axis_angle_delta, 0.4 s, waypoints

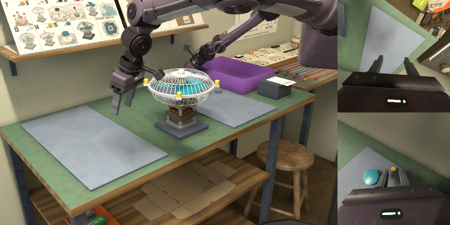R 710 -428 37, 73 14 -67, 19 -98 0, 30. L 609 336 198, 29 -2 -96, 9 100 0, 60. Base. Camera 144 1151 589, 33 -85 -41, -93 -36 -1

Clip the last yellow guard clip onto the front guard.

right position: 1.4 0.3 -1.2; rotation: 0.83 0.50 -0.26 0.4
left position: 0.0 0.1 0.0
base: 0.0 -0.1 0.0
